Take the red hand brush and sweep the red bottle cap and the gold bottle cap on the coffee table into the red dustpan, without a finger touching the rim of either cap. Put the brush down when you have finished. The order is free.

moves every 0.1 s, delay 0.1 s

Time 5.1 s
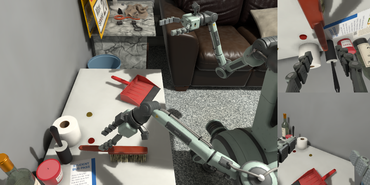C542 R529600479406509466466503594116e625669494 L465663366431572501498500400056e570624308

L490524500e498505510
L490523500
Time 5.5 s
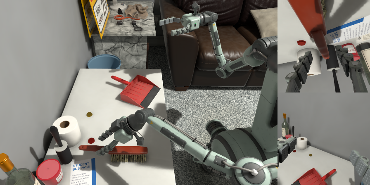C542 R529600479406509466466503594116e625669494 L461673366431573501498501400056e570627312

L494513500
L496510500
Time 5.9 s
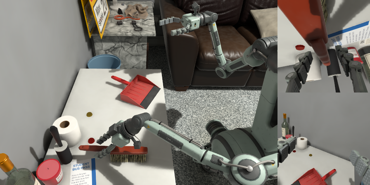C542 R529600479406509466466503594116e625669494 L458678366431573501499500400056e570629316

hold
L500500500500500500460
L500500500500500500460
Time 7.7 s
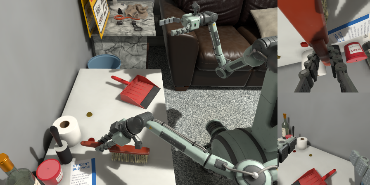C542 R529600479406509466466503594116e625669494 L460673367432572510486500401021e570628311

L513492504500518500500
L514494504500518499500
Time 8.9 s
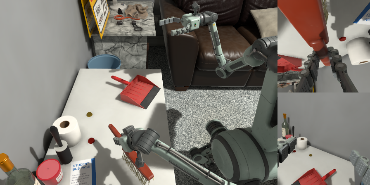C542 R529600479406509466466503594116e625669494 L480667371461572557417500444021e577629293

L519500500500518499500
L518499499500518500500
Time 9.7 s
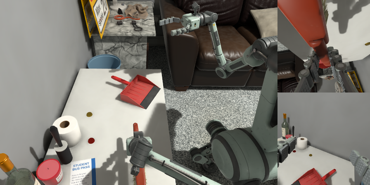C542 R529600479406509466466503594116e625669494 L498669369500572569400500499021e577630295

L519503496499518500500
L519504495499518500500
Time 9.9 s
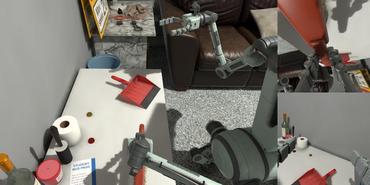C542 R529600479406509466466503594116e625669494 L501669368507572569400500510021e577630295

L518506494499517500500
L517507494499517500500
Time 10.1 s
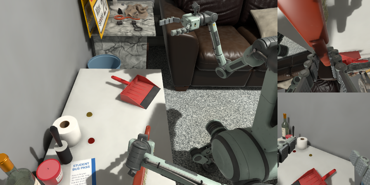C542 R529600479406509466466503594116e625669494 L506671367518572567404500526021e576630298

L517508494499516500500
L514509494499513500500
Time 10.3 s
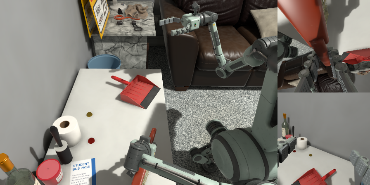C542 R529600479406509466466503594116e625669494 L509672366525572565407500536021e575630299

L511510495499510500500
L507510498499507500500
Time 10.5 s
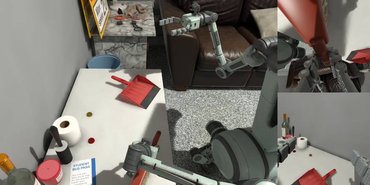C542 R529600479406509466466503594116e625669494 L513675365532572562411500546021e575630301

L504509498499504500500
L502506499499502501500
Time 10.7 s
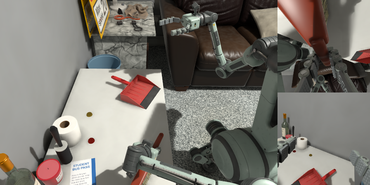C542 R529600479406509466466503594116e625669494 L514677364534572560413500549021e574631302

L500502499
hold
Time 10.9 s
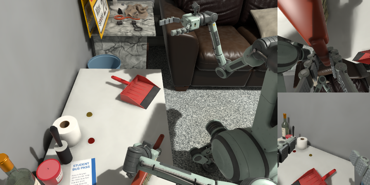C542 R529600479406509466466503594116e625669494 L514678364534573560413500549021e574631302

hold
L500500500500500500517
hold
L500500500
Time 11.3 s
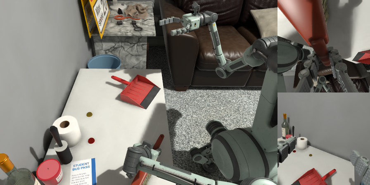C542 R529600479406509466466503594116e625669494 L514678364534572560413500549021e574631302

hold
hold
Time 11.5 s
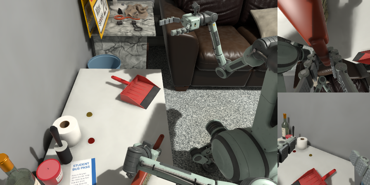C542 R529600479406509466466503594116e625669494 L514678364534572560413500549027e574631302

hold
R499501500500500500460 L500500500499500500528
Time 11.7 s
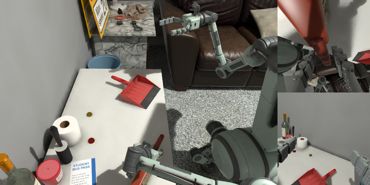C542 R529600479406509466466503594116e625669494 L514678364534572560413500549038e574631302

R496506501498499497460 L501499501497500502500
R492513502496498494460 L501497503494500504500e501493492
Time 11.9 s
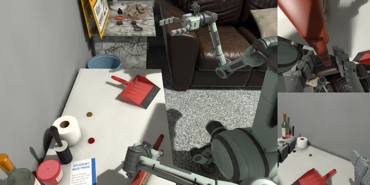C542 R529600479407510466466504594116e625669494 L514678364534573559413500549049e574631302

R487519503493497491500 L501496503490500506500
R484524505492496488460 L502495504487500507500
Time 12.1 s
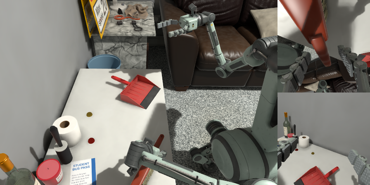C542 R526604480408514463464509593107e625669494 L514677365531578555413500549066e575630300

R482527505492496486460 L503495505485500508500
R481529505491497486469 L503494504485500508500
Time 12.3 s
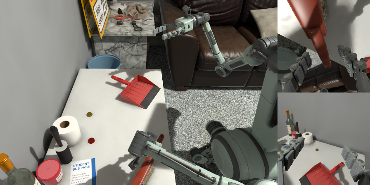C542 R521611481412522458463522590075e624667497 L515676366524587543413500549066e574626298

R481529505491498485500 L502494504485500508500
R481529506491498485500 L502494505485500508500
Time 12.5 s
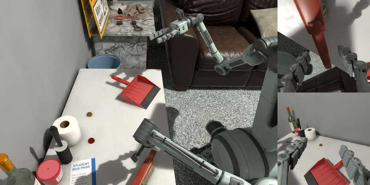C542 R517618482416528455464532587070e623665499 L515674367518593533413500549066e574623298

R481529506492498485500 L503494505485500509500
R481529506493499484500 L503494505484500509500
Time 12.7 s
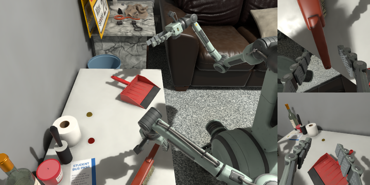C542 R514622483419533452466540585056e622663500 L516673368514596525413500549066e573622298

R481528506493499484500 L502493505484500508500
R480529506493499484500 L503494505485500508500
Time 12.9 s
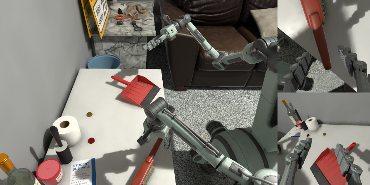C542 R509630485425541448471551581057e619659503 L517671369505599510413500549066e571617301

R480530506493500484500 L503494505485500508500e493483513
R480528505494501484500 L502493504484500508500
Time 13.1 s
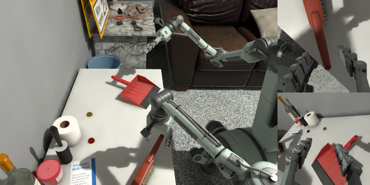C542 R504637486431547445478558578057e615655505 L517670370499600498413500549066e569613303

R480529505494501484500e480485506 L502493505484500508500
R480529505494501483500e477486503 L503494505485500508500
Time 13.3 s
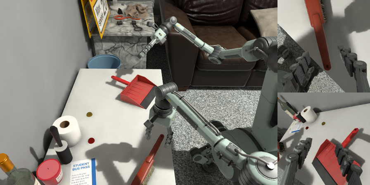C542 R499643487438553443486564575057e611651507 L518669371492599486413500549066e568610308

R480529506495502483500 L503493505485500509500
R480528506496502484500 L503492504484500509500
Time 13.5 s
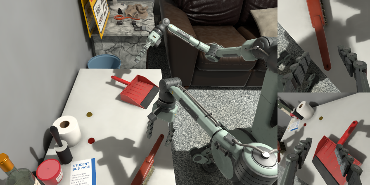C542 R496648488443557441493568573057e608650507 L518668372487597477413500549066e567609310

R480529506496503484500 L503493505484500508500
R479528506497503483500 L502493505485500508500
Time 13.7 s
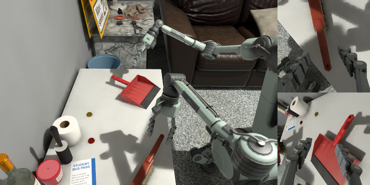C542 R491657490451563439505571570057e599644507 L519665373479590463413500549066e565605318

R479527505498503484500 L503493505485500508500
R480527504498503484500 L503494505485500508500e498471532
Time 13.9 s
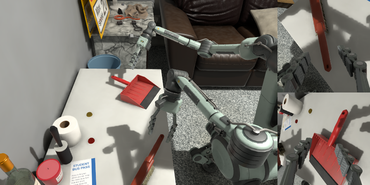C542 R486663491459567439516572568057e590641504 L520664374473584453413500549066e564603323

R483523504498503486500 L502494504488500507500e500464529
R487517503499502490500 L501495502491500505500e501477524
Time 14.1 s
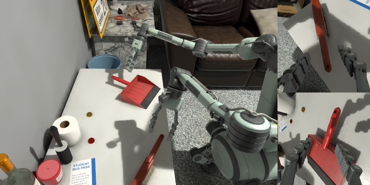C542 R483667492464570438523571566057e586639502 L520663375469578446413500549066e564599327

R492509501501501495500 L501498502495500502500e501490513
R497503500501501499500
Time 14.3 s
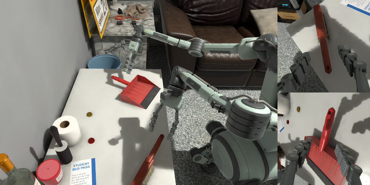C542 R481670492469572438529570566057e578635497 L520662376467574441413500549066e565592334

hold
hold
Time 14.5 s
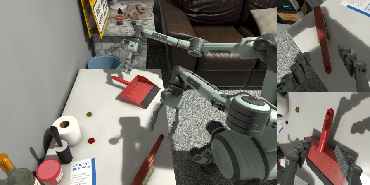C542 R481670492468572438529569566057e578636497 L520662376467574441413500549066e565592334

R497507494 L498509496
R494514489 L497519493
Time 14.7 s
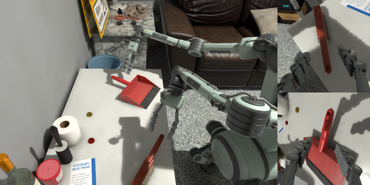C542 R480671492468572438529569566057e578636497 L520662376467574441413500549066e565592334

R492519486 L496524491
R492517487 L495523492500499500500
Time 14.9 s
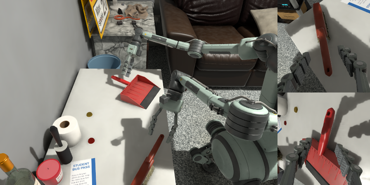C542 R479675489468572438529569566057e577637496 L519668374467574441413500549066e564595333

R493515487 L495521493
R494513490 L497517494
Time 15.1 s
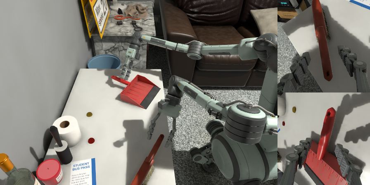C542 R477679486468572438529569566057e576639493 L518674372468574441412500548066e564599332

R496510492 L498513495
R497507494 L498510497
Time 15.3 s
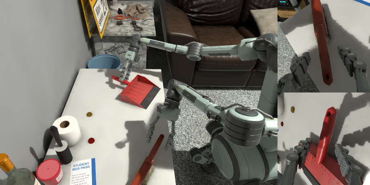C542 R476681484468572438529569566057e575640492 L517677370468574441412500548066e564601332

R498504498 L499505498
hold
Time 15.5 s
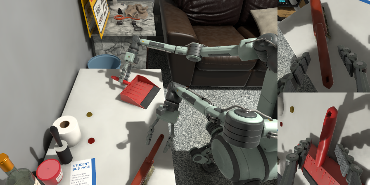C542 R475682483468572438529569566057e575640492 L517678370468574441412500548066e564601332

R500500500
R501500500500500500460 L500500501500500500460
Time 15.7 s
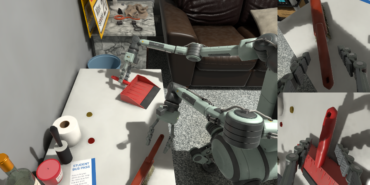C542 R475682483468572438529569566056e575640492 L517678370468574441412500548066e564602331

R500500500500500500460 L500500501500500500460
R500500500500500500460 L500500500500500500460
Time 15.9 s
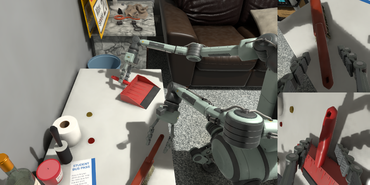C542 R475682483468572438529569566057e575640492 L517678370468574441412500548066e564602332

L500500500500500500460
L500500500500500500460
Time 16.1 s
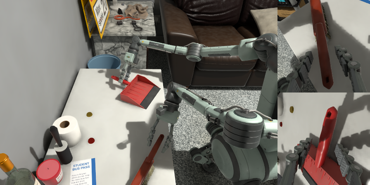C542 R475683483468572438529569566049e575640492 L517678370468574441412500548040e564602332

R500500500500500500460 L500500500500500500460
R500500500500500500463
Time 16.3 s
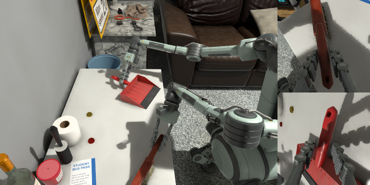C542 R475682483468572438529569566031e575640492 L517678370468574441412500548021e564602332

hold
hold
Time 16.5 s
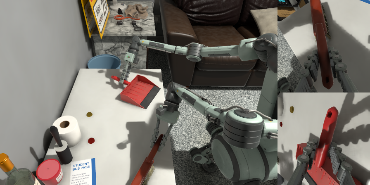C542 R475682483468572438529569566029e575640492 L517678370468574441412500548021e564602332

hold
hold
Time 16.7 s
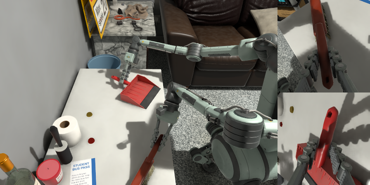C542 R475682483468572438529569566029e575640492 L517678370468574441412500548021e564602332

hold
R499495499500503500500 L499490500500503500500
R499489497500506500500 L497481500500506500500e501482493
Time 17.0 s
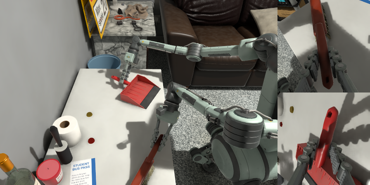C542 R475682483468572439529569566029e576641492 L517678370468574441413500549021e564601331

R499486494500510500500 L494478499500510501500
R500489491500514500500e521516508 L493482499499514501500
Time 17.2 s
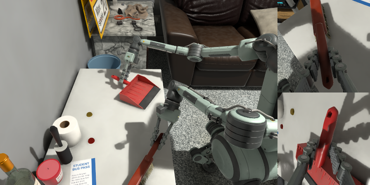C542 R475680482465572440532569565029e577642493 L517674370465575443415500552021e564598330

R500492489500516500500 L492486499498516500500
R500494489499517500500 L491488498498516501500
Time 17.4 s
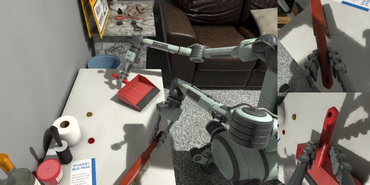C542 R475678481459572445539569561029e582645495 L515670370459575448421500561021e565594326

R500495488499518500500 L491492497499517501500
R500496487500518500500 L490493497499517501500
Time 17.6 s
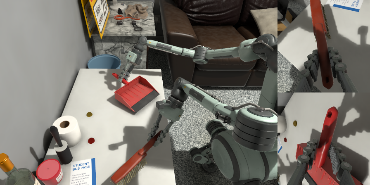C542 R475677477450572453548569554029e590649498 L513667369451574455432500574021e566590320

R501496487500517500500 L489495496499517500500
R501498487499517500500 L488496496499517500500
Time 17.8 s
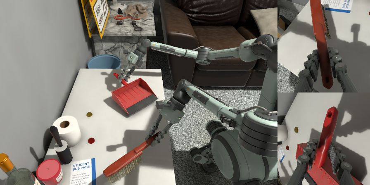C542 R475676475445572459554569549029e592650498 L511666369446574460440500580021e566589318

R501498486499518500500 L487496495499517501500
R502500484499518499500 L487498494499517501500
